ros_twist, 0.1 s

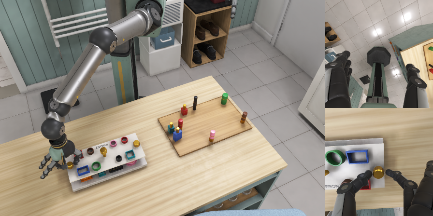R -171 -847 89, 0 0 -100, -87 -49 0, 31, tips 0 -25 145, 23 103 129, 0 24 147, -23 102 129. L 484 29 315, 0 0 -100, 0 -100 0, 126, tips 0 76 145, 23 -74 147, 0 -74 147, -23 -74 147. Base. Camera 256 -1425 1122, -6 66 -75, 100 10 0

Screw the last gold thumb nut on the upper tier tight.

right_twist: {linear: {x: 0.000, y: 0.000, z: 0.000}, angular: {x: 0.00, y: 0.00, z: 0.00}}
right_gripper: {position: 0.028}
right_thumb: {thumb_x: 0.000, thumb_y: 0.031, thumb_z: 0.020}
right_index: {index_x: 0.000, index_y: 0.000, index_z: 0.000}
right_middle: {middle_x: 0.000, middle_y: -0.025, middle_z: 0.010}
right_ring: {ring_x: 0.000, ring_y: 0.000, ring_z: 0.000}
left_twist: {linear: {x: 0.000, y: 0.000, z: 0.000}, angular: {x: 0.00, y: 0.00, z: 0.00}}
left_gripper: {position: 0.126}
left_thumb: {thumb_x: 0.000, thumb_y: 0.000, thumb_z: 0.000}
left_index: {index_x: 0.000, index_y: 0.000, index_z: 0.000}
left_middle: {middle_x: 0.000, middle_y: 0.000, middle_z: 0.000}
left_ring: {ring_x: 0.000, ring_y: 0.000, ring_z: 0.000}
cmd_vel: {linear: {x: 0.000, y: 0.000}, angular: {z: 0.00}}
